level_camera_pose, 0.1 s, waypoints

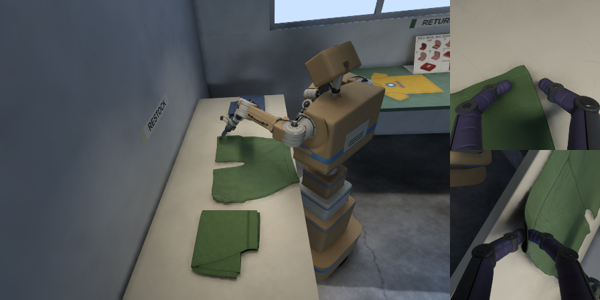R 294 956 1231, -56 74 -36, -62 -67 -40, 0, tips 0 -6 147, 0 9 147. L -133 967 1347, -58 79 20, 33 1 94, 35, tips 0 26 146, 0 -26 146. Base. Camera 1790, -7 63 77, 99 11 0
R574739558444574464438433460000t500500500i500500500 L467742587442579520533501594035t500500500i500500500 B500500500

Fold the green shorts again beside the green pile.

R573739558443574465437433461000t500533477i500454466 L467744587442579521533500594036
